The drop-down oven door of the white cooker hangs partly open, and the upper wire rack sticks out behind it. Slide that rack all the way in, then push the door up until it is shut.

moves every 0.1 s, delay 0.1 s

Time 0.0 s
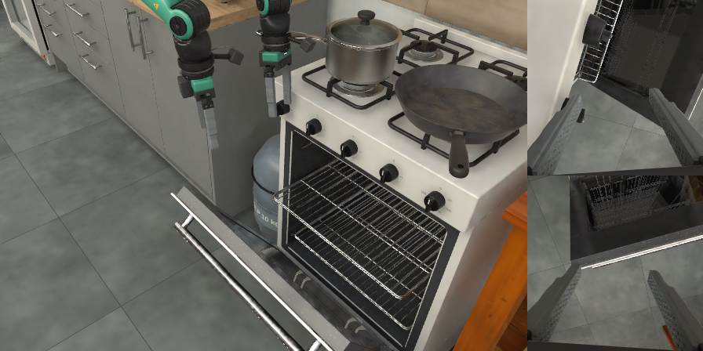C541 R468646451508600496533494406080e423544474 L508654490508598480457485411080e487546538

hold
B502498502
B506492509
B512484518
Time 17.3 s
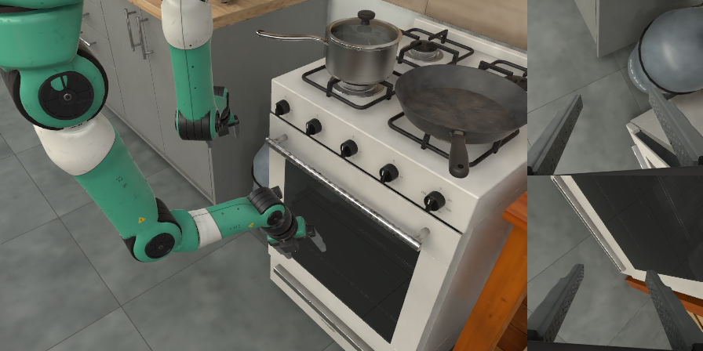C541 R522713427539587530592461493080e450640377 L466717546501589546594484529080e461642460

hold
hold
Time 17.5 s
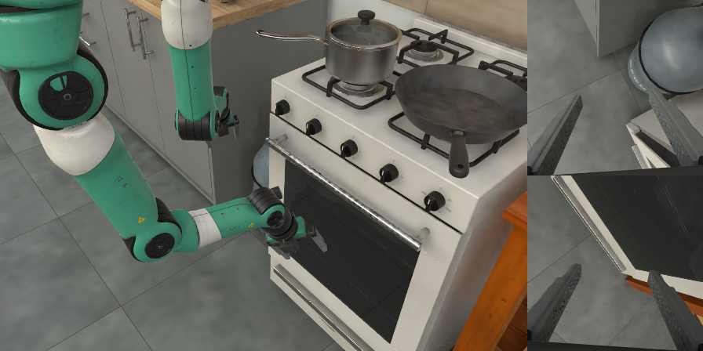C541 R522713427539587530592462493080e450640377 L466717546501589546594484529080e461642460

hold
hold
hold
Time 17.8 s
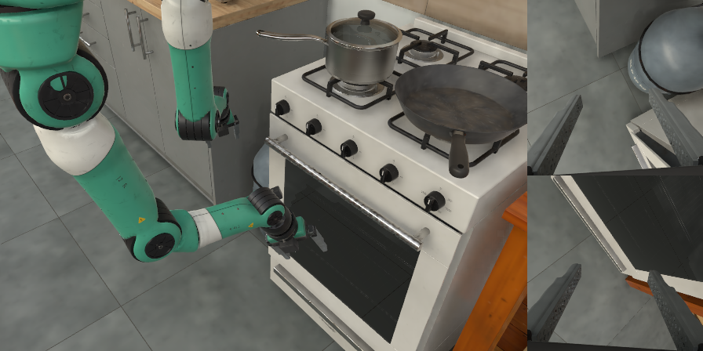C541 R522713427539587530592462493080e450640377 L466717546501589546594484529080e461642460

hold
hold
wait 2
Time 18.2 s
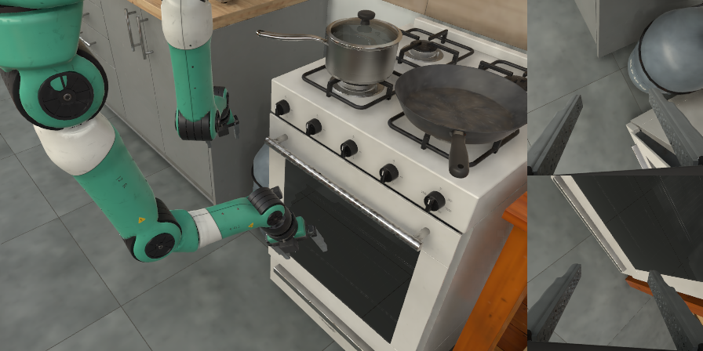C541 R522713427539587530592462493080e450640377 L466717546501589546594484529080e461642460

hold
hold
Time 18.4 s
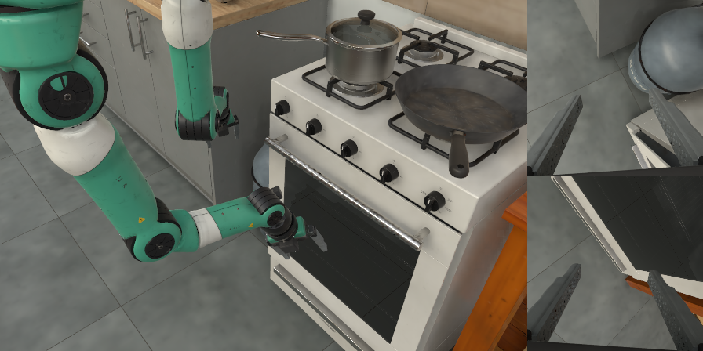C541 R522713427539587530592462493080e450640377 L466717546501589546594484529080e461642460

hold
hold
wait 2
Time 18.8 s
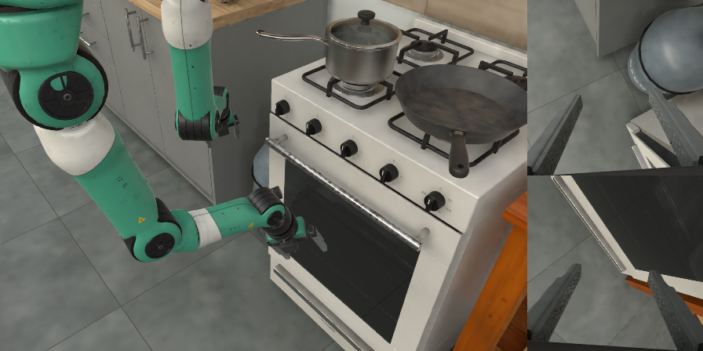C541 R522713427539587530592462493080e450640377 L466717546501589546594484529080e461642460

done
